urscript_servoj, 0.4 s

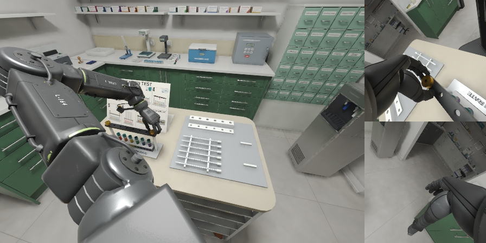R joints 4 123 5 133 83 -64 82, 416 -339 1178, 0 0 -100, 88 -48 0, 81, tips 13 -10 103, 18 89 104, 3 90 105, -11 90 102, -24 88 86. L joints 38 119 -73 101 -28 63 70, 251 510 1017, -1 0 -100, -37 93 0, 31, tips 10 -18 104, 20 -61 106, 4 -61 105, -8 -36 47, -18 -35 43. Torso joints 784. Base. Head 54 41. Camera 102 69 1463, 45 61 -66, 80 -59 0
servoj([0.0750, 2.1553, 0.0906, 2.3259, 1.4487, -1.1227, 1.4301]) # right
rq_move(0) # right
set_thumb([0.013, -0.010, 0.103]) # right
set_index([0.018, 0.089, 0.104]) # right
set_middle([0.003, 0.090, 0.105]) # right
set_ring([-0.011, 0.090, 0.102]) # right
set_little([-0.024, 0.088, 0.086]) # right
servoj([0.6572, 2.0717, -1.2751, 1.7625, -0.4890, 1.0970, 1.2227]) # left
rq_move(157) # left
set_thumb([0.010, -0.018, 0.104]) # left
set_index([0.020, -0.061, 0.106]) # left
set_middle([0.004, -0.061, 0.105]) # left
set_ring([-0.008, -0.036, 0.047]) # left
set_little([-0.018, -0.035, 0.043]) # left
set_torso([0.784])
set_base([0.000, 0.000, 0.0000])
set_head([0.9342, 0.7132])

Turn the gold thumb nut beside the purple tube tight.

servoj([0.0741, 2.1553, 0.0909, 2.3253, 1.4485, -1.1223, 1.4301]) # right
servoj([0.5955, 2.3251, -1.4203, 2.1310, -0.1771, 0.2987, 1.7145]) # left
rq_move(153) # left
set_thumb([0.011, -0.017, 0.105]) # left
set_index([0.020, -0.062, 0.106]) # left
set_middle([0.005, -0.062, 0.105]) # left
set_ring([-0.008, -0.035, 0.052]) # left
set_little([-0.018, -0.033, 0.048]) # left
